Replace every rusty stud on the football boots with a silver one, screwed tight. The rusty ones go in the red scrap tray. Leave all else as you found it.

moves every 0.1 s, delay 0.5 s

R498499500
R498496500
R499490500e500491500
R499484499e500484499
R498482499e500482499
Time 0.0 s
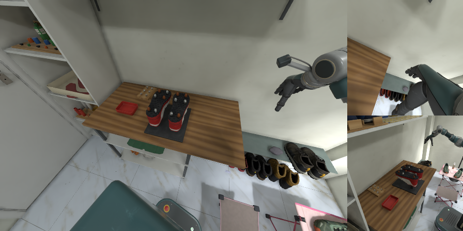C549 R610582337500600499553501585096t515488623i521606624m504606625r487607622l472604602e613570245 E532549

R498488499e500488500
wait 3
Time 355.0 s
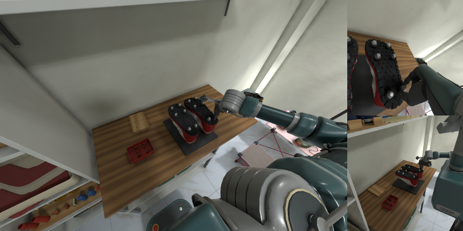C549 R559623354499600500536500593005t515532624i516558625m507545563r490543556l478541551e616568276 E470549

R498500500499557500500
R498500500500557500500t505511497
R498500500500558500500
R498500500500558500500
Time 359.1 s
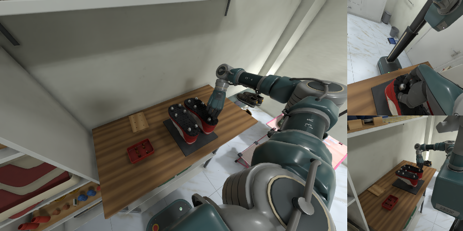C549 R559624353499600500471500404015t515526624i515568625m506543572r490541565l478539558e598557308 E470549

R500500498500441499500
R500500498500441500500
R500499498500441500500
R500500498500441500500
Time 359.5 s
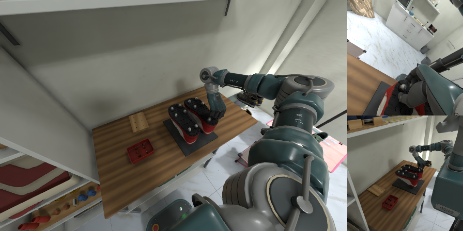C549 R559624353499600500551500414014t515526624i515568625m506543574r490541566l478539559e593556313 E470549

R500500498500441500500
R500500498500445500500
R500499498501464500500e521507470
R500499499501485500500
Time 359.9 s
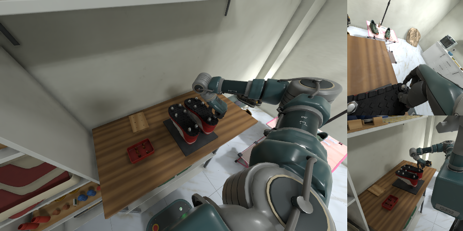C549 R559624353500600500598500479014t515526624i515568625m506543574r490541566l478539559e596556311 E470549

R499500500
hold
hold
hold
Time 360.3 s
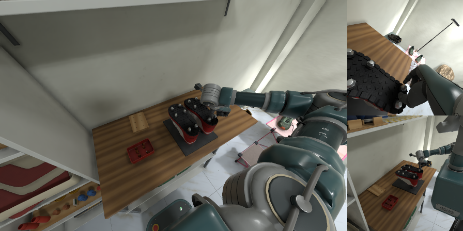C549 R559624353500600499584500554014t515526624i515568625m506543574r490541566l478539560e605558299 E470549

hold
R500500497
hold
hold
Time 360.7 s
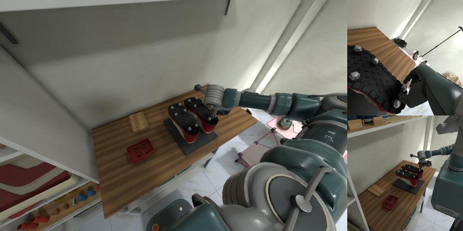C549 R559623353500600500581500559014t515526624i515568625m506543574r490541566l478539560e608558295 E470549

hold
R500499499500498500500t500503500i500497500
R500499499500495500500t500505500i500495500
R500499499500495500500t500505500i500495500
R500500499500497500500t500505500i500494500
Rt500505500i501494500
R499499499500502500500t500499500i501494500
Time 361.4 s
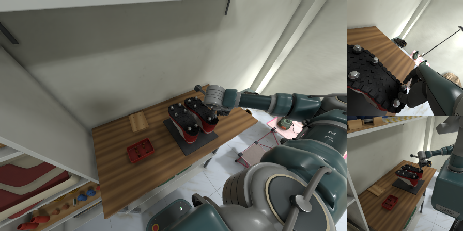C549 R559623353500600500581500559014t515526624i515568625m506543574r490541566l478539560e608558295 E470549

R500499498500506500500t501504499i501496499
R499500499500510500500t501511496i501490496m500500498r500500498l501500498
R499500498500517500500t502517495i502485494m500500497r500500497
R499499499500526500500t502517494i503484494m500500497r500500497l501500497
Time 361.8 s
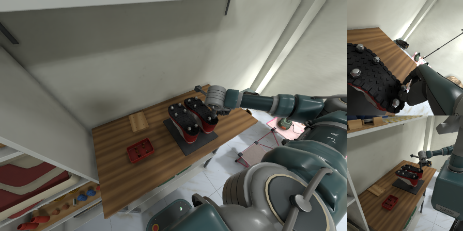C549 R560623353500600500577500563007t515531625i515562626m506543574r490541566l478539560e608558294 E470549

R499499499500539500500t503517495m500500497r500500497
R499499499500550500500m500500497r500500497l501500498
R499499499500556499500m500500497r500500497l500500498
R499498499500557499500
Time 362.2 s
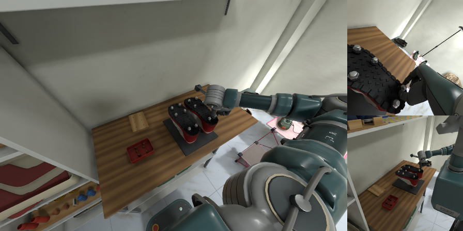C549 R560623353500600500582500558005t515532624i516559626m506544574r490541565l479539559e607558295 E470549

R499499499500557499500m500500497r500501497l500500498e484499518
R499499499500557500500
R499498500501557500500t505516495m500500497r500501498l500501498
R499499499501557500500
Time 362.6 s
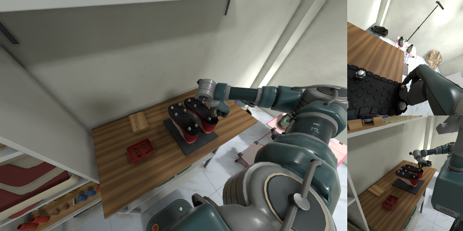C549 R560623353499600500599501511003t514533624i517559626m506544570r490540561l479539556e600558305 E470549

R500499499500557500500m500500497r499501498l500501499
R500499500500557501500
R500499500501557501500
R500499499501557500500m500501499r500501499l500501499
